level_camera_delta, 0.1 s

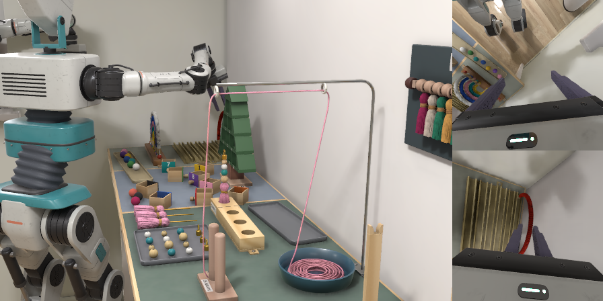R -21 351 2272, 29 88 36, 89 -39 23, 28. L -627 259 2208, 0 100 0, -94 0 35, 128. Base. Camera 548, 0 23 97, 100 0 0

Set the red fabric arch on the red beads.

R506500502501500498500 L500500500 B500500500
